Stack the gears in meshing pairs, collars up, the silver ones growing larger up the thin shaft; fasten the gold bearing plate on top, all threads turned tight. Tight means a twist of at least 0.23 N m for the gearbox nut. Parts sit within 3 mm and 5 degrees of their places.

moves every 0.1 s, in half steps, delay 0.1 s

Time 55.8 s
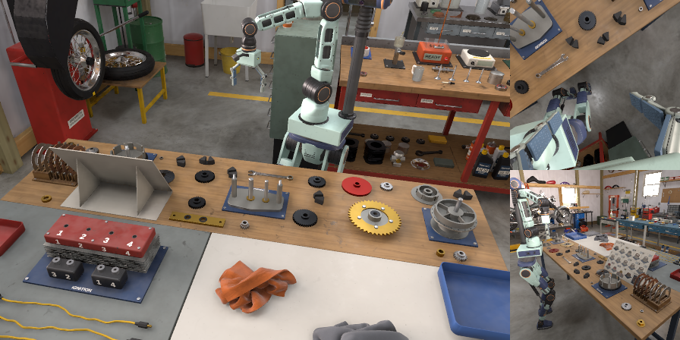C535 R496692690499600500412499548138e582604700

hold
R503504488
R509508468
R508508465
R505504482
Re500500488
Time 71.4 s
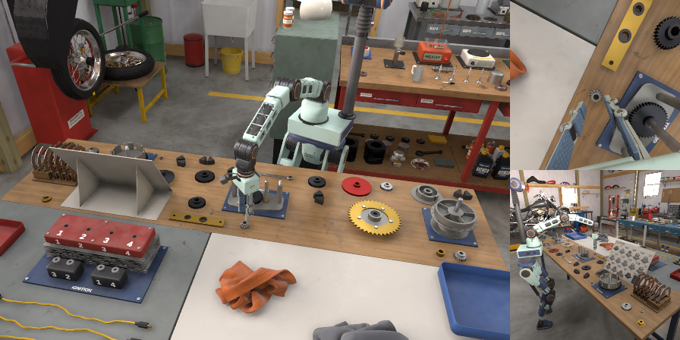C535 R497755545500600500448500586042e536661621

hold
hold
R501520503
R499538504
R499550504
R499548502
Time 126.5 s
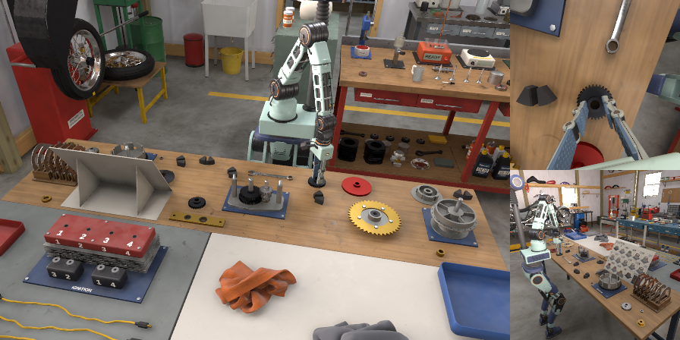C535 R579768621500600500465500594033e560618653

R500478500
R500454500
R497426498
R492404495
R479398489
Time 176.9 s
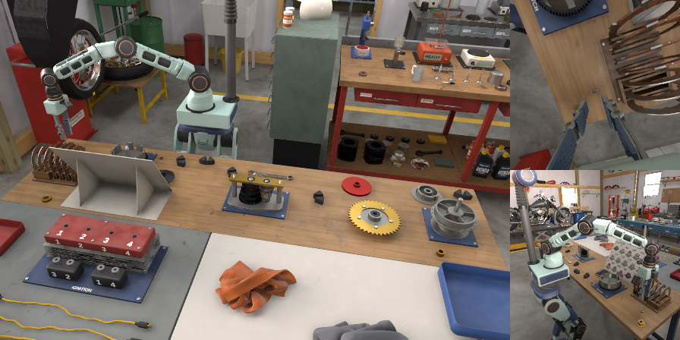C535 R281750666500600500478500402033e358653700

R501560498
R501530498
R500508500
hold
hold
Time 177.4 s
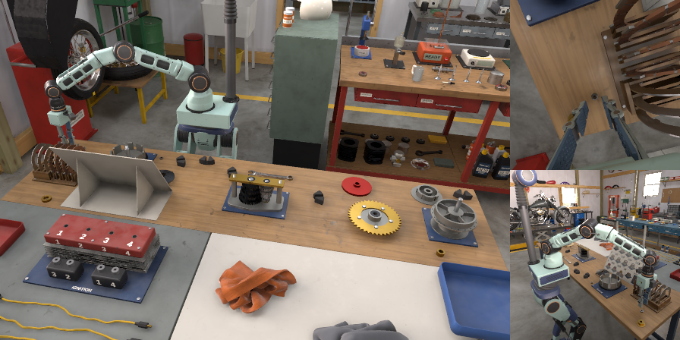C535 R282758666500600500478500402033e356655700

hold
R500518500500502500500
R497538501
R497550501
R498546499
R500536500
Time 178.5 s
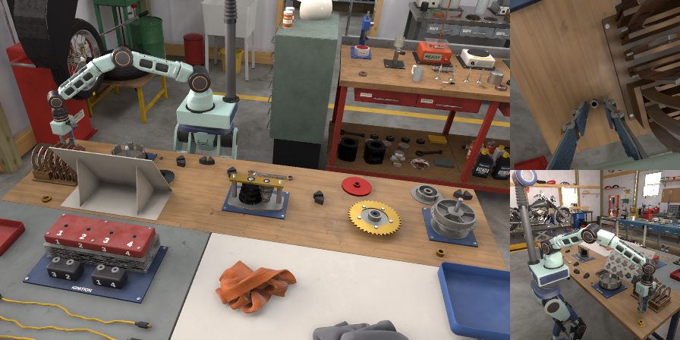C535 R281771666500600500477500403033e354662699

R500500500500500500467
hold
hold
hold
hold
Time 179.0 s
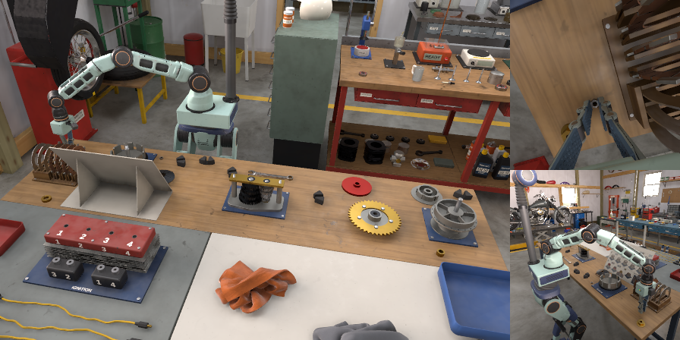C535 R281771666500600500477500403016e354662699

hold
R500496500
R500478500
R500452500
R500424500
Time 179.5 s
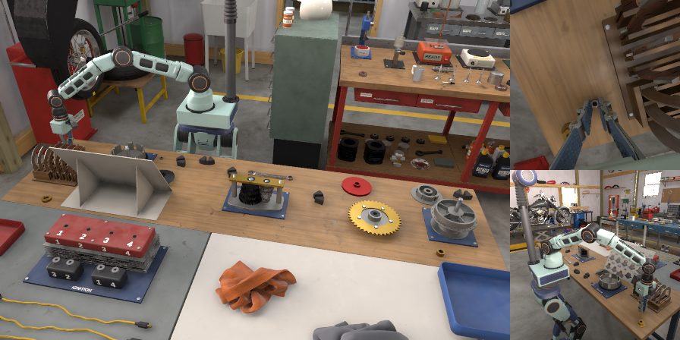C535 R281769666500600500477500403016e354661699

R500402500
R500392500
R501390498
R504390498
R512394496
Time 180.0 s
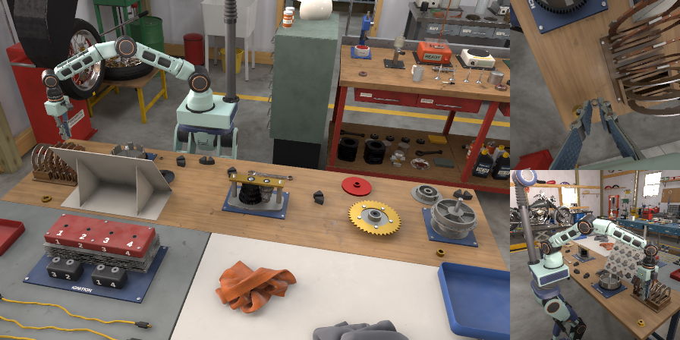C535 R281740666499600500477500403016e361647701

R535408487
R564428475
R585458465501494498500
R597486461501484498500
R600504460501478498500
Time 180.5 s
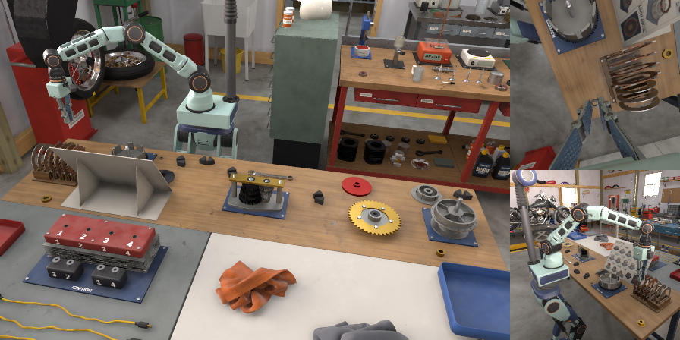C535 R297721660499600500481500402016e374630701

R602506461501476498500e551454507
R602506461499474497500
R599504462499472497500
R601504458499470497500
R601506458500468500500
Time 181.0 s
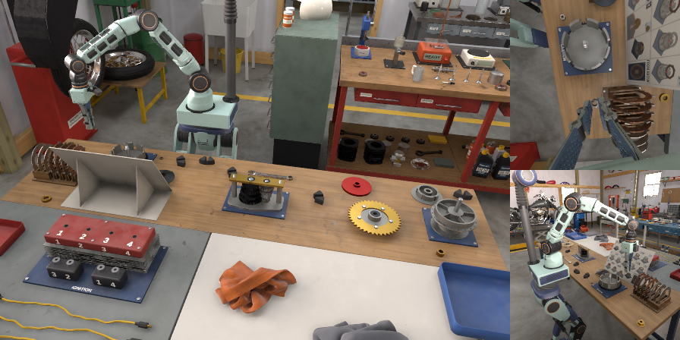C535 R325723649500600500505500400016e388619701

R602506461500468500500
R602506461499468497500
R600506460499466497500
R598506459501464498500
R600504460501466498500
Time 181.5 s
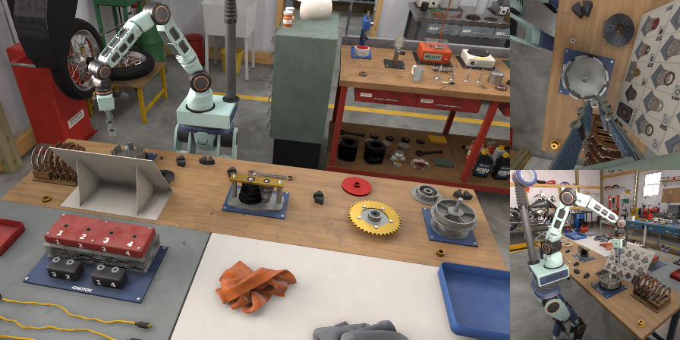C535 R353724637499600500536500407016e400613700

R601506458499464497500
R600506460498464499500
R600506460500464500500
R600504460501466498500
R601506458499464497500
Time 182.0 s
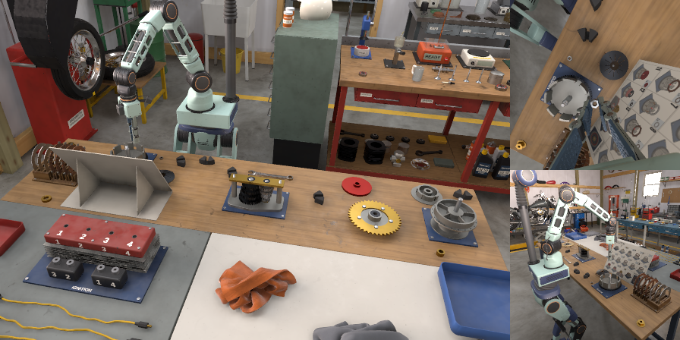C535 R378726627499600500563501422016e407611698

R600506460498466499500
R600506460500466500500
R601506458501466498500
R598506459499468497500
R600506460498470499500
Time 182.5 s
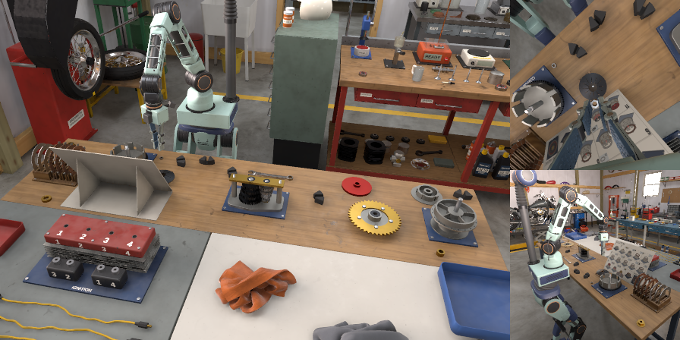C535 R406727616499600501585501447016e410611691

R601506458498472499500
R602506457500474500500
R599506457500476500500
R600506460498478499500
R603506459498482499500
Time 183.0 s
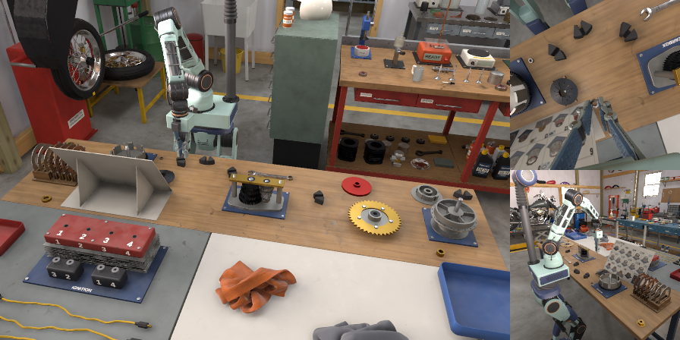C535 R437729603499600501596501473016e414617675

R600504460498490499500
R594504461
R577504469
R557504475
R530502486
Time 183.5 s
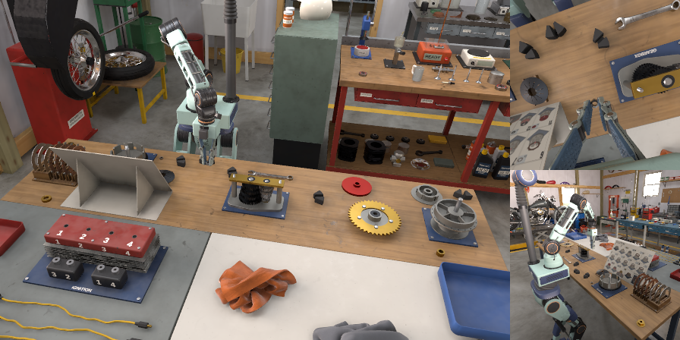C535 R460730594499600500598501479016e421623664

hold
hold
hold
hold
B500504500
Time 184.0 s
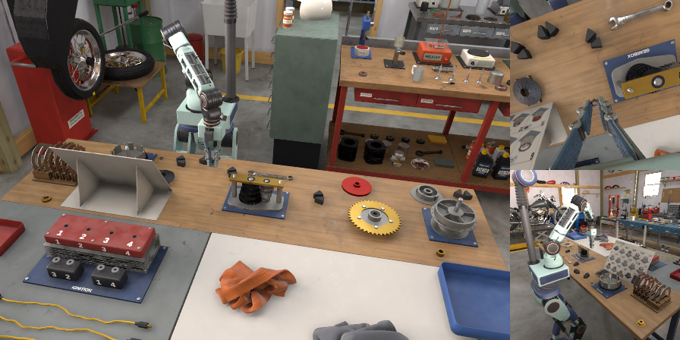C535 R464730593500600500598500479016e422624662

B501512500
B501520500
B501526500
B501529500
B501531500
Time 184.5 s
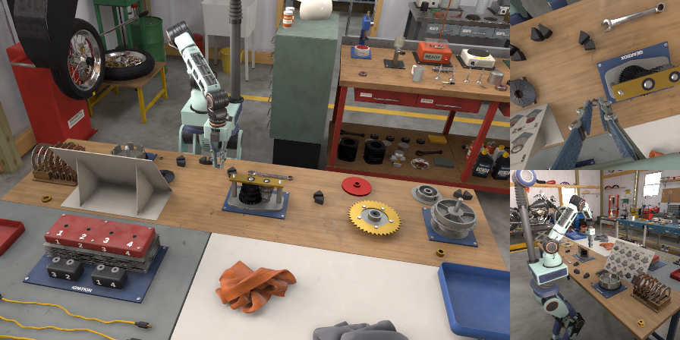C535 R471730591500600500598500479016e430624660

B501529501
B501524501
B501518500
B501510499
hold
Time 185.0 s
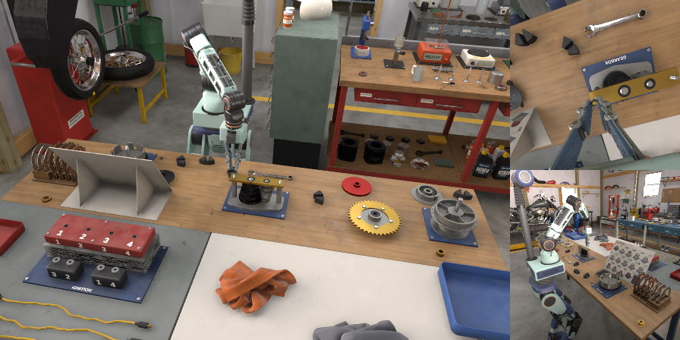C535 R486730588500600500598500479016e445624657

hold
hold
hold
hold
hold
R500502500500486500500
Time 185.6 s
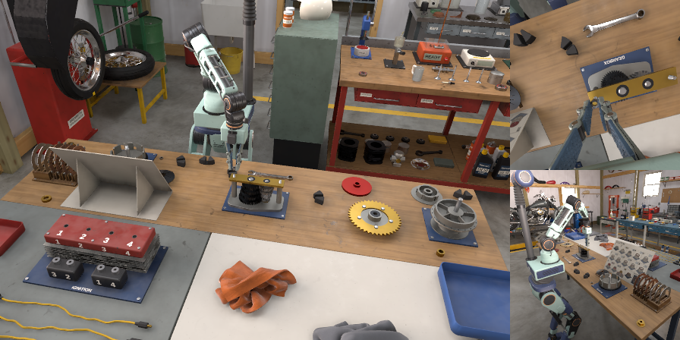C535 R486730588500600500598500479016e444624657

R500502500500474500500
R500504500500470500500
R500502500501468498500
R500504500501468498500
R500504500500470500500
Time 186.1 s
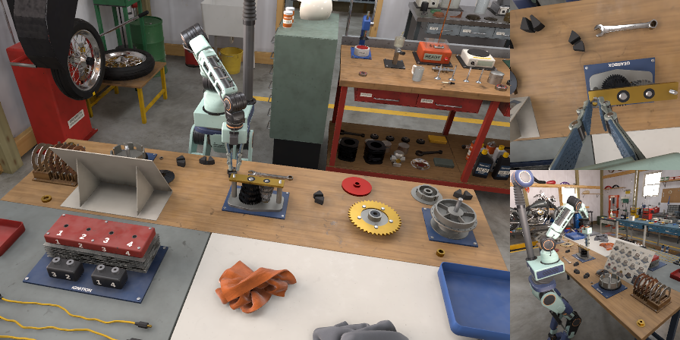C535 R486731588500600500600500504016e442626656

R500510500500478500500
R500514500500486500500
R500510500500492500500
hold
hold
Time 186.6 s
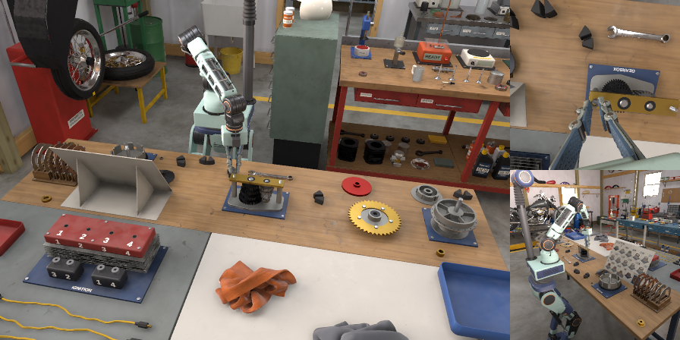C535 R486733588500600500598500519016e441627655

R500500500
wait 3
R499502497500496500500
R501506496500490500500
R502508494500484500500
R501510496500482500500
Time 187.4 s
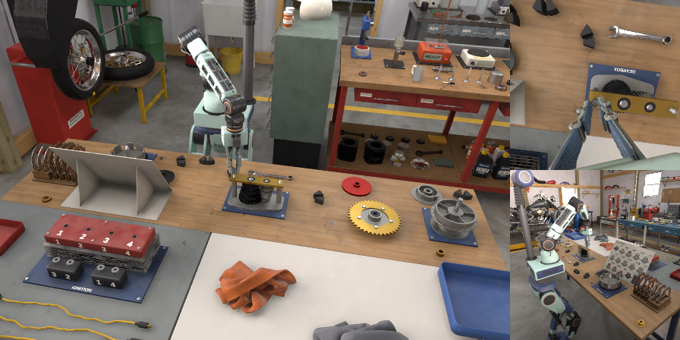C535 R486734587500600500597500524016e440628654

R500510500500484500500
R499510502
R500508500
R500510500
R500510500
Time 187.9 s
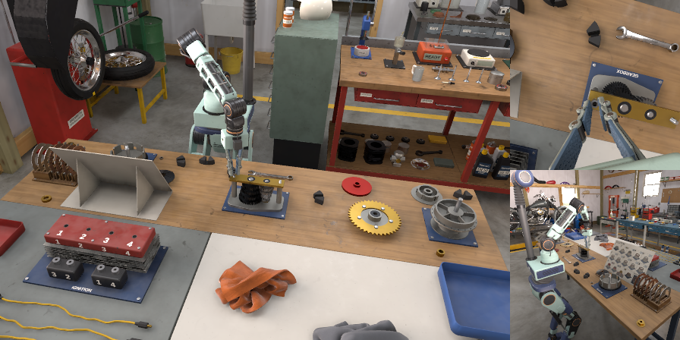C535 R486737587500600500595500533016e440629652

R500510500
R500508500
hold
hold
R500506500500542500500
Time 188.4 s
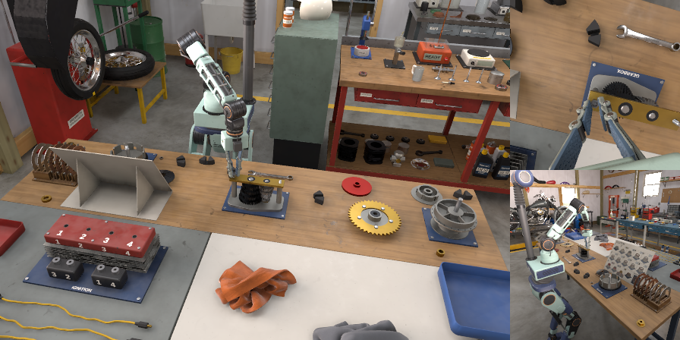C535 R486738587500600500595500532016e440630652

R500506500500586500500
R500506500500604500500
R502504501500608500500
R502504501499606502500
R502504501499604502500
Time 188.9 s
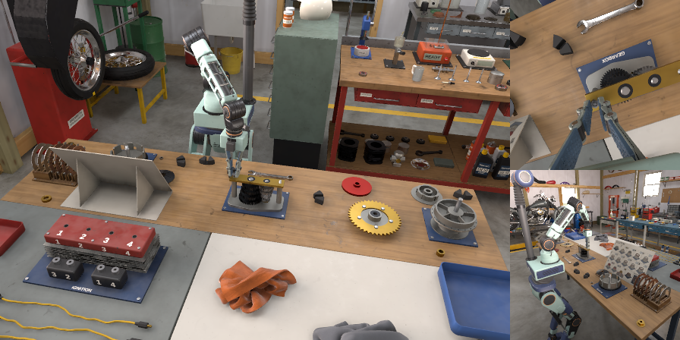C535 R486738587500600500589500454016e447626654

R502504501499606502500
R502504501499606502500
R503502499499606502500
R503502499498606499500
R503502499498606499500
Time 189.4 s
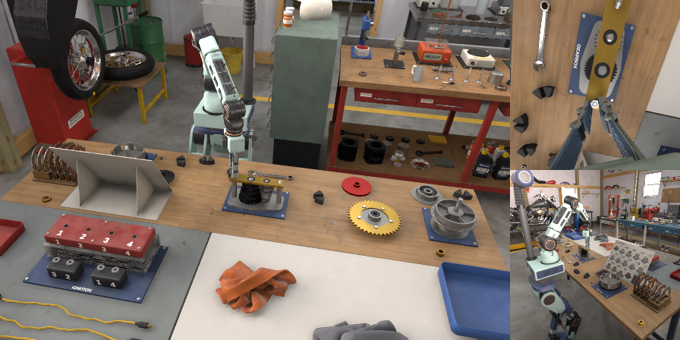C535 R485738587500600500521500402016e454624656

R503502499499606502500
R503502499499606502500
R504502498497606501500
R502500497497604501500
R502500497499606502500
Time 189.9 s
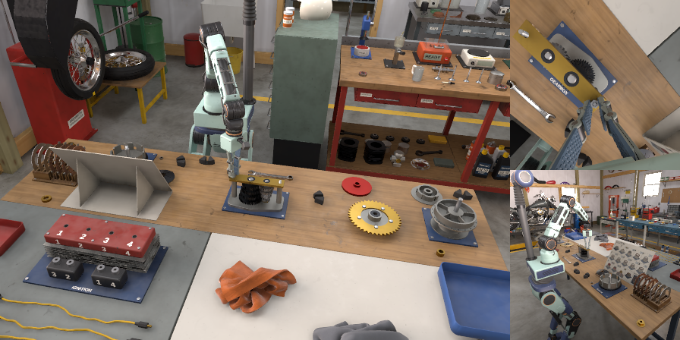C535 R485738587500600500430500429016e461622658

R502500497499606502500
R502500497497606501500
R502500497497606501500
R502500497497606501500
R499498497497606501500
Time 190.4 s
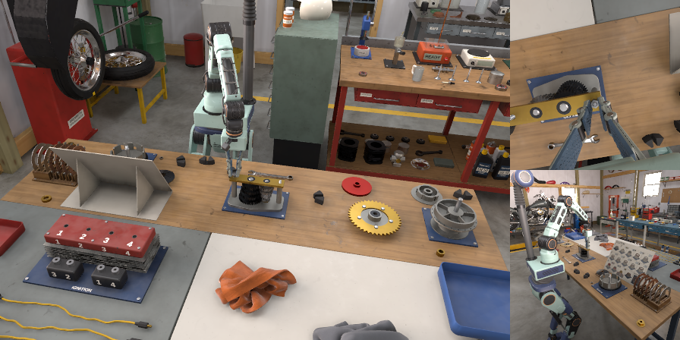C535 R486739588500600501402500519016e468621660

R499498497499606502500
R499498497499604502500
R499498497499604502500
R499498497499604502500
R499498497499604502500
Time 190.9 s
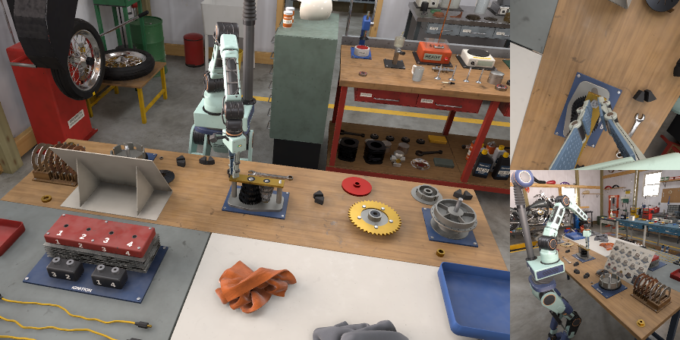C535 R486739587501600501463500593016e475622661

R498498499499604502500
R500496500499604502500
R500496500501604503500
R500496500501604503500
R500496500499604502500
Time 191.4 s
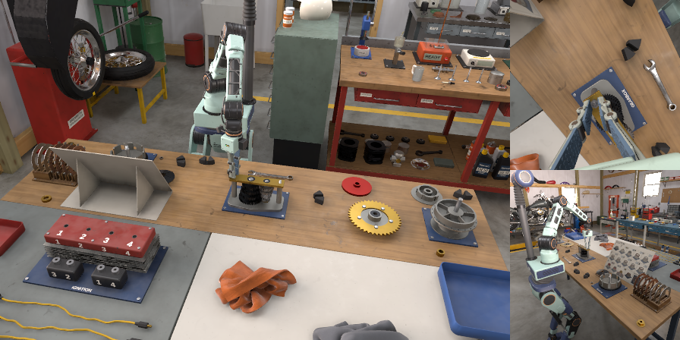C535 R486739587501600501564499576016e484623663

R500496500499598502500
R500496500499560502500
hold
hold
R502496501500500500500
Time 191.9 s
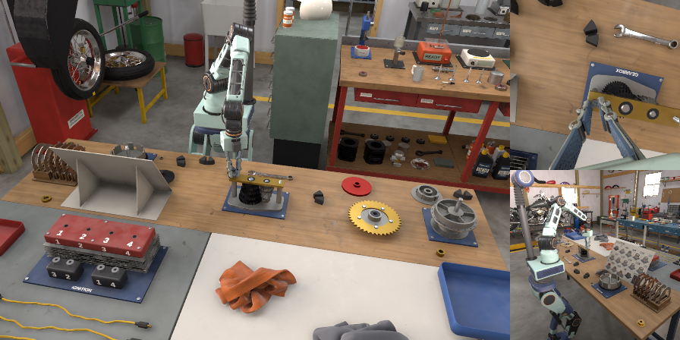C535 R486739587500600500595500530016e488624663

R500500500
hold
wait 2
R500500500500500500511
hold
hold
